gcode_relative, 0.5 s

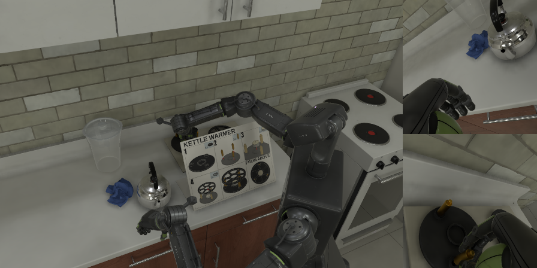R 590 -353 70, -1 -4 -100, -4 -100 4, 5, tips 15 36 124, 25 58 126, 6 54 125, -10 42 56, -22 41 51. L 492 212 130, -1 0 -100, -92 40 1, 42, tips 15 -18 124, 21 -75 126, 4 -76 125, -13 -76 122, -28 -78 109. Base. Camera 154 904 1206, 21 -75 -63, -95 -31 5

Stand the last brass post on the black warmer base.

T1 G91 G1 X0.2 Y0.4 Z-10.9 A0.0 B0.0 C0.0 S0.0
T1 M100 (index) -0.4 -1.6 -0.2
T1 M100 (middle) 0.1 1.2 0.1
T1 M100 (little) -0.4 1.0 0.1
T2 G91 G1 X0.1 Y0.3 Z-0.1 A0.0 B0.0 C0.0 S42.6
